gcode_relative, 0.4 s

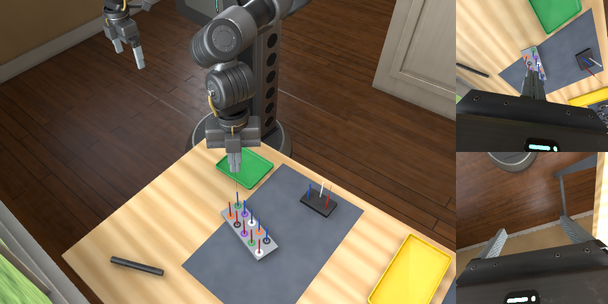R 492 84 194, 0 0 -100, 0 100 0, 110. L 553 602 172, 7 8 -99, -73 68 0, 0. Camera 901 1006 812, -42 -52 -74, -73 68 -5

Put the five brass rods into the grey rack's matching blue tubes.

T2 G91 G1 X-0.7 Y-0.8 Z-7.0 A0.0 B0.0 C0.0 S3.8
